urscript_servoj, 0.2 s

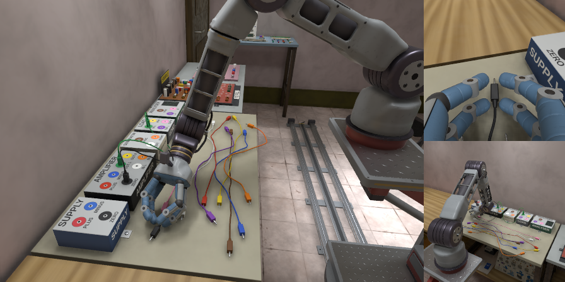R joints -12 58 102 100 50 -66, 831 318 35, 17 81 -56, 98 -21 0, 11, tips 18 -14 147, 18 14 146, -18 14 146, -18 -14 146. Torso joints 467. Base. Camera 659 776 514, 9 -86 -49, -99 -11 2
servoj([-0.2113, 1.0158, 1.7835, 1.7463, 0.8773, -1.1573])
rq_move(232)
set_thumb([0.018, -0.014, 0.147])
set_index([0.018, 0.014, 0.146])
set_middle([-0.018, 0.014, 0.146])
set_ring([-0.018, -0.014, 0.146])
set_torso([0.467])
set_base([0.000, 0.000, 0.0000])

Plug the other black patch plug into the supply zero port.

servoj([-0.2114, 1.0248, 1.7799, 1.7518, 0.8785, -1.1650])
set_middle([-0.018, 0.014, 0.147])
